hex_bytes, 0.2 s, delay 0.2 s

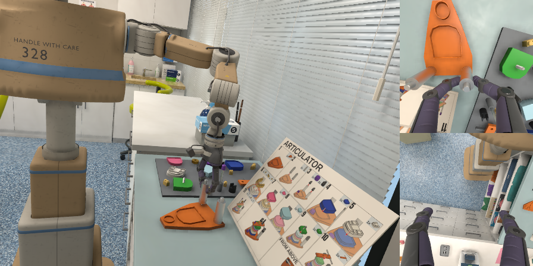R -552 85 677, 0 100 0, 94 0 33, 126, tips 0 -74 146, 0 74 147. L 85 435 814, -1 100 -1, -48 1 87, 17, tips 0 18 144, 0 -16 145. Base. Camera 509, 5 30 95, 99 -15 0

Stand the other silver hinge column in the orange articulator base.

8008008008008008000008008008008008008008047FC8047F77EAC37FAF800800800800800800800800800
